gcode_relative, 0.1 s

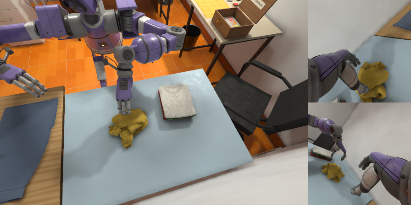R 485 -239 257, 38 43 -82, 54 62 57, 70, tips 15 5 124, 21 89 125, 4 89 125, -12 89 122. L 572 73 162, 8 -3 -100, -97 24 -8, 75, tips 15 -2 125, 21 -92 126, 4 -92 125, -12 -92 122. Base. Camera 908 109 758, -46 15 -88, 25 97 4

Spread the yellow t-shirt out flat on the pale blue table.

T1 G91 G1 X-0.7 Y2.1 Z0.7 A0.1 B0.0 C0.4 S69.4
T2 G91 G1 X0.0 Y0.0 Z0.0 A0.0 B0.0 C0.0 S74.5
